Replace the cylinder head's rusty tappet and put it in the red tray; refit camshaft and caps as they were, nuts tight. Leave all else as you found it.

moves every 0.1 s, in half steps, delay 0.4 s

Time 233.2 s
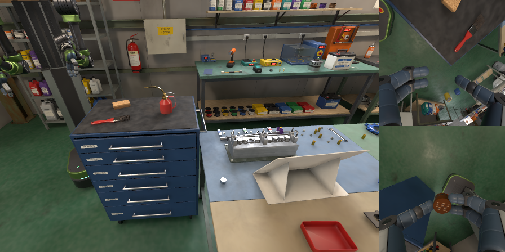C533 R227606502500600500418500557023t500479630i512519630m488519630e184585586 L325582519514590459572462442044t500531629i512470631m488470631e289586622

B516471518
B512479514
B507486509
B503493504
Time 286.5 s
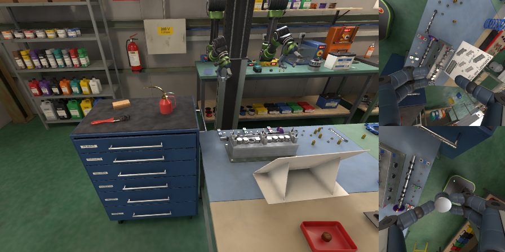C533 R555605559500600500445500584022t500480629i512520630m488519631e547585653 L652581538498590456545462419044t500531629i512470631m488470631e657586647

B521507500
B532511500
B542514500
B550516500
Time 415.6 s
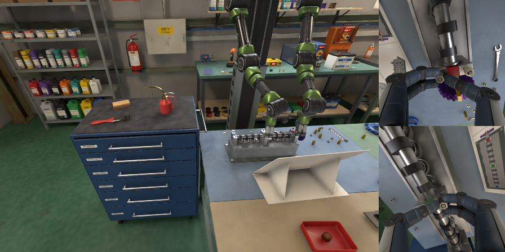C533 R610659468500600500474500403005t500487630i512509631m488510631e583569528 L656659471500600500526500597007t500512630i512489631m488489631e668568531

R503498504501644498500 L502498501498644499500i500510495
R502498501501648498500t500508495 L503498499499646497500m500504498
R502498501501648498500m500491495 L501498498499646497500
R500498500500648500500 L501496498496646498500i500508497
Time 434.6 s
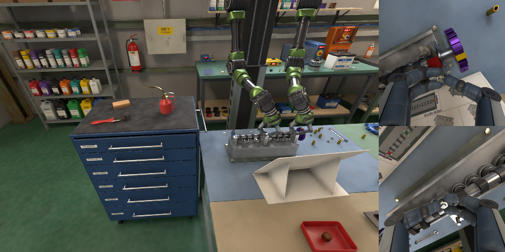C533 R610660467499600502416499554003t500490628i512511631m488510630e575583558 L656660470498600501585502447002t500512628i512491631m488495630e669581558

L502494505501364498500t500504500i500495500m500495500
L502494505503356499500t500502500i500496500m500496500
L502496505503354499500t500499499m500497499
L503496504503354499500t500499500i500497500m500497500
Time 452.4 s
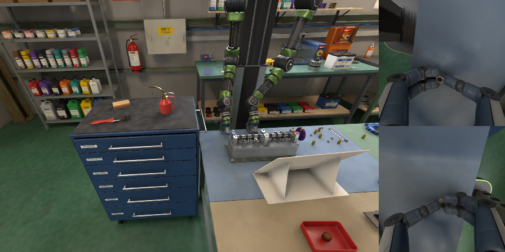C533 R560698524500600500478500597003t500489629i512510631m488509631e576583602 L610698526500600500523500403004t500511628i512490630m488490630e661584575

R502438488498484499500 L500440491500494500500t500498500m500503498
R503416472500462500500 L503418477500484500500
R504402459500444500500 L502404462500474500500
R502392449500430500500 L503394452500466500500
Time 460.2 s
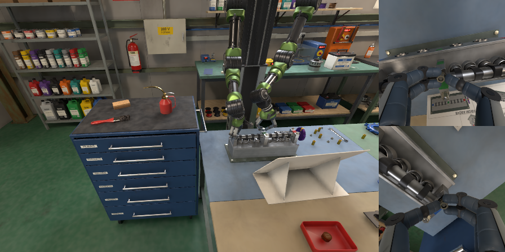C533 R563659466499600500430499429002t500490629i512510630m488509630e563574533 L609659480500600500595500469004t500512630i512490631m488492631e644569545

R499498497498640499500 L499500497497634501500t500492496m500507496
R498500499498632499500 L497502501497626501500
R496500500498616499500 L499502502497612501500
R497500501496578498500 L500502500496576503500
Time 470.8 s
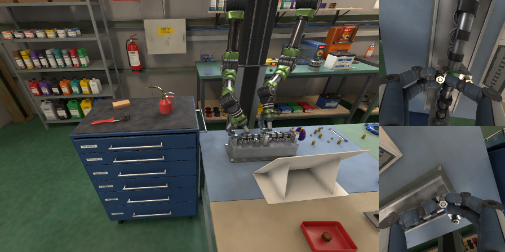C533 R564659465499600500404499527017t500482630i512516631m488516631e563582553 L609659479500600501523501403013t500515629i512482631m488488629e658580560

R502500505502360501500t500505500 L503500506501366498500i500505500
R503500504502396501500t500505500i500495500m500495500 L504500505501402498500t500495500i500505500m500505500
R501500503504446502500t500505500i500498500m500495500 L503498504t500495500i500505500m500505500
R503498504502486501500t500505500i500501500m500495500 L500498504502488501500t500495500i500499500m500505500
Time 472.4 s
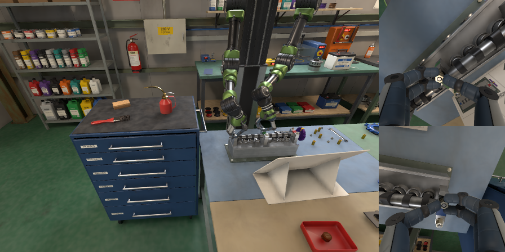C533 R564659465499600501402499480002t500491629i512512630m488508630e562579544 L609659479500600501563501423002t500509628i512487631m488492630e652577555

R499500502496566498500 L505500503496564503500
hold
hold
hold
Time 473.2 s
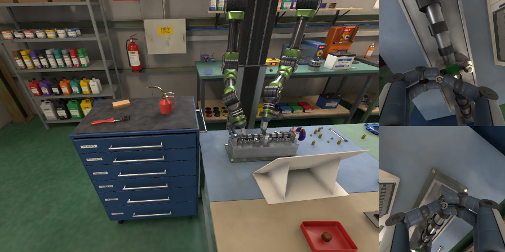C533 R563659465500600500438500578002t500491629i512511630m488508630e566584562 L608659479501600501463501407002t500509629i512488630m488493629e663582564

R500494504500420500500t500497500i500503500m500503500 L508496502497422501500t500503500i500497500m500498500
R502494505500388500500t500497499i500505500m500505500 L508496502498392499500t500504499i500496499m500496499
R502494505498370499500t500495499i500506500m500508500 L508494502498374499500t500506500i500495500m500493500
R502496505499360497500t500495499i500502500m500508500 L507496504498366499500t500506500m500493500
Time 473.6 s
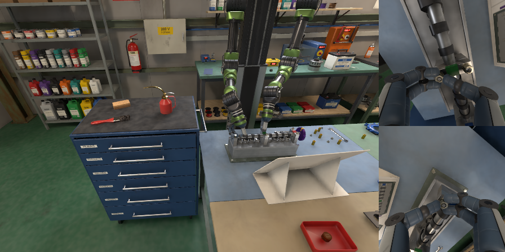C533 R563659465500600501435500576003t500490629i512512630m488508630e566584561 L608659479501600501467501406003t500509629i512488631m488492630e663582563

R502496505501356498500t500496500m500505500 L507496504498362499500i500500501m500494500
R502496505503356499500t500499501m500502500 L503496504498362499500t500501500i500501500m500497500
R503496504503356499500t500500501m500499500 L503496504498362499500i500501500m500499501
R502498505503356499500t500504500i500495500m500495500 L502498505499362497500t500496501i500505500m500504501
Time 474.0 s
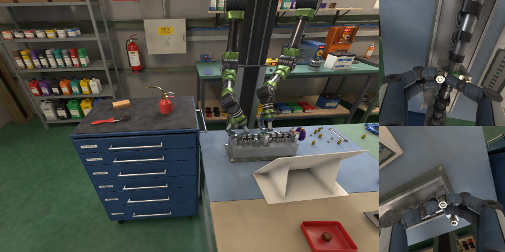C533 R563659465499600500402499521013t500485629i512516630m488513631e564582553 L609659479500600501529501404013t500515629i512484630m488487630e659581561

R502500505503356499500t500505500 L502500505501364498500t500496501i500505500
R502500505503388499500t500505500i500495500m500495500 L502500505501392498500t500495500i500505500m500505500
Rt500505500i500498500m500495500 Lt500495500i500505500m500505500
R503498504502480501500t500505500i500501500m500495500 L502498505502482501500t500495500i500501500m500505500
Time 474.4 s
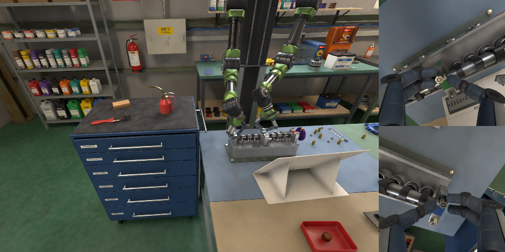C533 R563659466500600499420499439016t500483630i512516630m488516631e562576538 L610659480500600500590500456017t500517629i512484631m488483630e649574551

R503498504499502502500t500505500m500501500 L503498504502504501500t500495500m500505500
R504498505499536502500t500502498i500498499m500498498 L504498502502536501500t500500499m500506500
R505498503499580502500i500496499m500497498 L504498502502576501500i500499499
R504496500500618500500t500502497i500494498m500494497 L504498500502614501500t500498499i500501499m500503499
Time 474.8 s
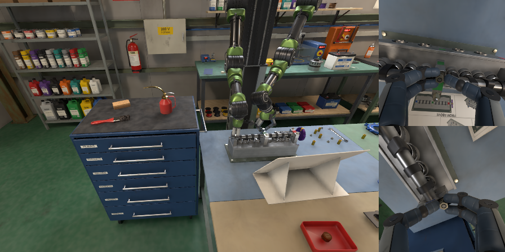C533 R563659466501600500468501405005t500488629i512511631m488511631e564572530 L610659480501600499599499512006t500511630i512489631m488488631e640564538

R504496502500636500500t500504498i500496499 L503498499502632501500t500494497i500504498m500501498
R504496502501642498500m500495499 L502498501500638500500t500490495i500508496m500502497
R504496502500642500500t500505497 L500498500499638502500t500489494i500510495m500504497
R503496499500644500500t500505497 L498498499497638501500t500491494
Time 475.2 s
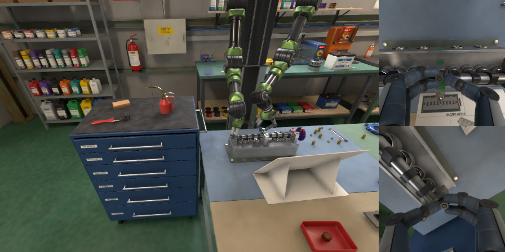C533 R563659466500600500444500417004t500489629i512511630m488511630e564573532 L610659480500600500599500486005t500511630i512487631m488493631e642566541

R503496499498642499500m500496498 L498498499497638501500i500510495
R501498498498638499500i500496498m500495497 L499498502497634501500t500492495
R500498500498628499500 L499498502499626502500
R500498500497610501500i500497498m500496498 L502498501498608504500t500494497i500507497m500503499
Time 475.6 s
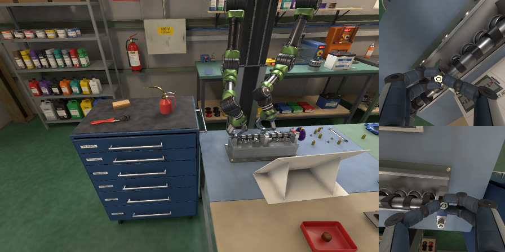C533 R564659465499600501401499487003t500490629i512510631m488510631e562578543 L609659479500600502559501419001t500508629i512487631m488493630e652576554

R502498501497570501500t500501500i500499500m500499500 L503498499496568503500t500498499i500502499m500501500
R501496503497520501500t500499500i500501500m500501500 L504498500496520503500t500501500i500499500m500499500
R502496505497460501500t500498500i500503500m500503500 L506498501497464501500t500502500i500498500m500497500
R502494505499416502500t500497499i500504500m500504500 L507496504499422502500t500503500i500496500m500496500
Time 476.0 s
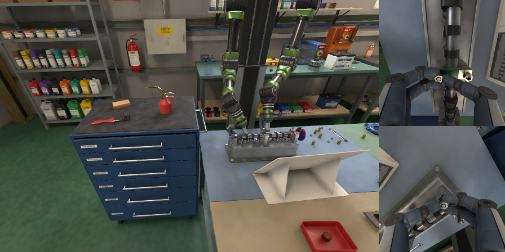C533 R563659465500600502422499562003t500490629i512510630m488510631e565583556 L608659479501600502485502401001t500508629i512488631m488493629e661581562

R502494505499384502500t500496499i500506500m500506500 L509496505498390499500t500505500i500495500m500494500
R502494505500368500500t500495500 L509496505498374499500t500507499m500491500
R502496505498360499500i500502500 L507496504498366499500t500505500i500500499m500491501
R503496504501356498500t500498501 L505496503498362499500m500493501
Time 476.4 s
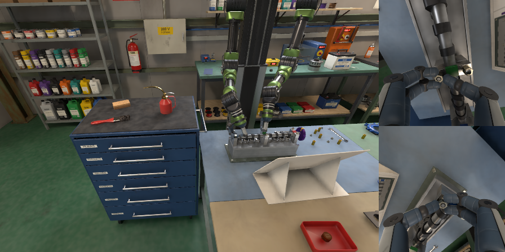C533 R563659465501600501427500568007t500487630i512512631m488511631e565584560 L608659479501600501478501402004t500510630i512486631m488492630e663582563

R503498504501356498500 L503496504498362499500m500498501
R501498503503356499500t500502500i500498500m500498500 L502496505499362497500t500499500i500502500m500501500
R500500504503356499500t500505500i500495500m500495500 L502498505499362497500t500495500i500505500m500505500
R502500505502356501500t500505500i500495500m500495500 L502498505501364498500m500505500
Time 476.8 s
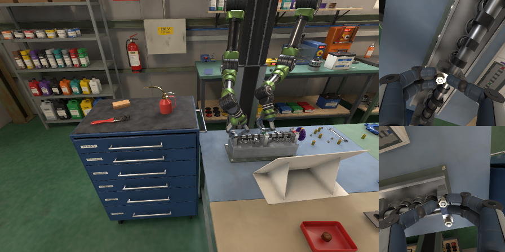C533 R564659466499600500400499497016t500483629i512516631m488516631e563581549 L610659480500600501550501413017t500517629i512482631m488483630e656579559

R502500505502390501500t500505500i500495500m500495500 L503500504501398498500t500495500i500505500m500505500
R502500505502440501500t500505500i500495500m500494500 Lt500495500i500505500m500505500
R503500504502484501500t500505500i500495500 L501498503502484501500t500495500i500499500m500505500
R503498504502504501500t500501500i500494500m500494500 L503498504501504503500t500499499i500501499m500501499
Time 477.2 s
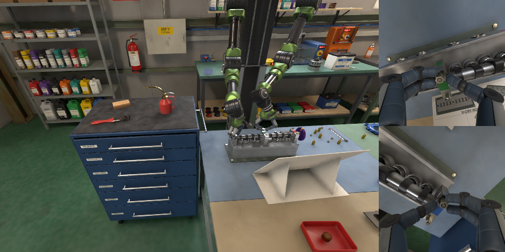C533 R563659466500600499436500423011t500485630i512514631m488514631e562575535 L610659480500600500597500478013t500514629i512486631m488484631e646571547

R504500505501540503500t500500499i500494499m500493499 L504498502501538503500t500496497i500503498m500503498
R506500506501584503500t500504498i500497498m500496498 L504496500502582501500t500493494i500507497m500505496
R506500506500622500500t500508495i500496496m500495496 L503496499500616500500t500494495i500506497m500504497
R506500506500640500500t500512493i500494495m500493495 L501496498500632500500m500504498
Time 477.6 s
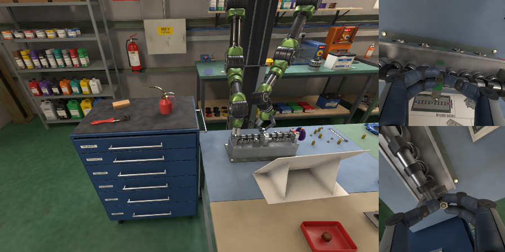C533 R563659466501600500468500405004t500489630i512510632m488511632e564572530 L610659480501600500599499511006t500511630i512488631m488488631e640563538

R505498503500644500500t500511493i500493495m500492495 L501496498500636500500t500495497i500507497
R504498502500646500500 L499496497500638500500t500494497i500508496m500504498
R503498499501646498500 L498498499499638502500
R503498499499646497500 L498498499499638502500t500493497i500509495m500505498
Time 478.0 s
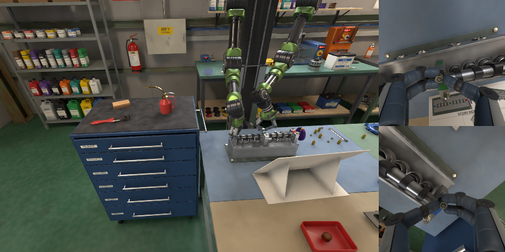C533 R563659466500600500427500431003t500489630i512509631m488510631e563574534 L610659479500600501594500465003t500509628i512488630m488490629e645570545

R500498500499640497500 L499498502496632503500i500510495
R499500502498632499500 L501500503496624503500
R499500502498610499500 L503500504496604503500t500493496
R501500503496570498500 L503500504499566502500
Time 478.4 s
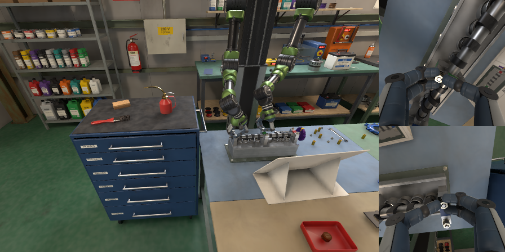C533 R564659465499600501400499499002t500490629i512509631m488510631e563580547 L609659479501600502548501412002t500509628i512488631m488490630e654578557

R500500504496534498500 L505500503499530502500
hold
hold
hold
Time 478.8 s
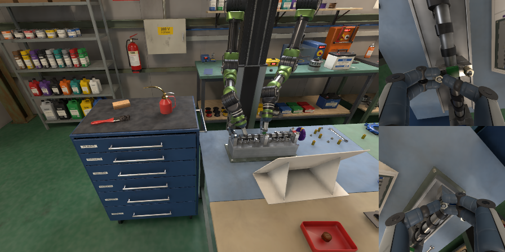C533 R563659465500600501432499573002t500490629i512509631m488509631e565584559 L608659479501600500470501405002t500509628i512489631m488491630e662582563

R501498503500496500500t500509494i500493496m500493496 L504498500499496502500t500496498i500506497m500502499
R504498502500488500500t500504497i500498498m500497498 L505498498500486500500t500499500i500501500m500501500
R503496504500454500500t500497499i500504499m500504499 L507496499500456500500t500501500i500499500m500499500
R502494505500420500500t500493500i500507500m500507500 L508496502500420500500t500503500i500497500m500498500
R502492505500388500500t500493500i500508500m500508500 L507496504499390502500t500504499i500496499m500496499
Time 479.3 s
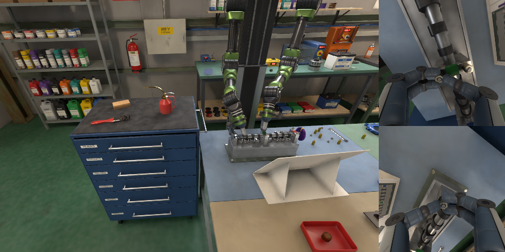C533 R563659465500600500438500579002t500490629i512509631m488509631e566584562 L608659479501600500463500407002t500509628i512489631m488491630e663582564

R503492506498370499500t500494500i500507500m500507500 L507496504499374502500t500506500i500495500m500494500
R503494506499362497500t500498500i500502500m500502500 L507496504497366501500t500506500i500496499m500494500
R503496506501358498500 L505496503498362499500t500505501i500499500
R503498504503356499500 L503496504499362497500t500502501m500499501
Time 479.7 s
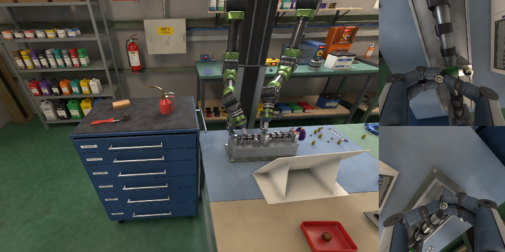C533 R563660465500600501422499563007t500487629i512511630m488511630e565584559 L608659479501600501483501401005t500510629i512488631m488490630e662582563

R501498503503356499500 L502496505501362498500
R501498503503356499500t500504500i500495500m500495500 L502498505501362498500t500495500i500505500m500505500
R502500505503356499500 L503500506501362498500i500505500m500505500
R502500505502388501500t500505500i500495500m500495500 L503500506501392498500t500495500i500505500m500505500
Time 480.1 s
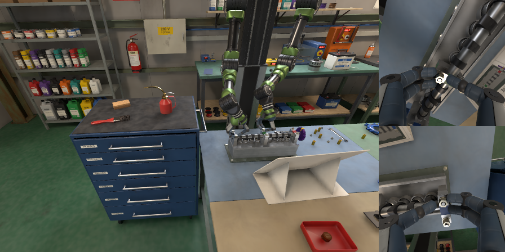C533 R564659466499600499401499489017t500482629i512517630m488517630e562580546 L610659480500600500556500417017t500517629i512483631m488484630e654578557

Rt500505500i500495500m500495500 L503500506t500495500i500505500m500505500
R502498505502480501500i500495500m500495500 L502498505502480501500t500495500i500505500m500505500
R503498504502502501500t500504501i500495500m500501500 L503498504502502501500t500495500i500505500m500505500
R503498504502536501500t500499500i500495500m500501500 L505498503502534501500t500500499i500506500m500506500
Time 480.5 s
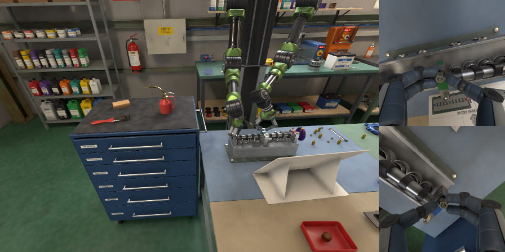C533 R563659466500600499435500424013t500484629i512514631m488515631e563573533 L609659480500600499597500475013t500515630i512485631m488485631e643568544

R504498505501580503500t500501499i500497499m500499499 L504498500502576501500i500506499
R504498505499618502500t500504497i500498498m500495497 L504500500502614501500t500496498i500503498m500503498
R503498504500638500500t500509495i500497498m500492496 L504500500500632500500t500491496i500506496m500504496
R504498502500644500500t500510493i500496497m500490495 L505500498500638500500t500488493i500508494m500506494
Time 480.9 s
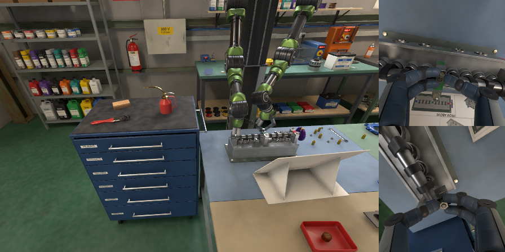C533 R563659466501600500468500405004t500489630i512510631m488511631e564572530 L610659480501600500599499511004t500511630i512490631m488490631e640564538

R502496501501646498500t500509494 L501498498498638499500i500509494m500508494
R502496501501646498500 L501498498498640499500i500510494
R500496500499646497500t500508495 L499498497497640501500i500509495m500508495
R500496500498638499500 L501498498497634501500
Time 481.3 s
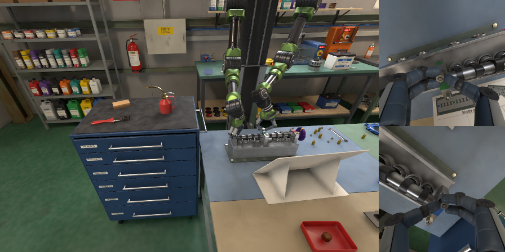C533 R564659466499600500422499437003t500490629i512508630m488511631e562575536 L609659479500600501591500458003t500510630i512489632m488492632e647572548

R500498500498630499500 L500498500497624501500
R499498502498612499500t500506497i500497499m500493497 L503498499497606501500t500494496i500507497m500506497
R501498503498572499500t500502499i500499500m500498499 L503498499496568503500t500498499i500502499m500502499
R503496504498522499500t500499500i500501500m500501500 L505498498496522503500t500501500i500499500m500499500
